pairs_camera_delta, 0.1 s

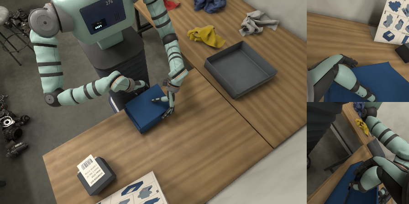R -59 -46 903, 15 57 81, 83 -52 21, 18, tips 13 24 104, 18 54 105, 3 54 106. L 25 34 856, -78 45 43, -54 -83 -11, 81, tips 15 11 103, 18 -89 104, 3 -86 106. Base. Camera 1710, -6 -45 -89

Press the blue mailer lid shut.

R: position x=-8 y=-12 z=+2 grip=+1 thumb thumb_x=+0 thumb_y=+0 thumb_z=+0 index index_x=+0 index_y=+0 index_z=+0 middle middle_x=+0 middle_y=+0 middle_z=+0 | L: position x=-3 y=+0 z=+6 rotation rx=-5.7 ry=+3.6 rz=-1.4 thumb thumb_x=-4 thumb_y=+0 thumb_z=+0 index index_x=+0 index_y=+0 index_z=+0 middle middle_x=+0 middle_y=-1 middle_z=+0 | base forward=+0 left=+0 turn_left=+0.0
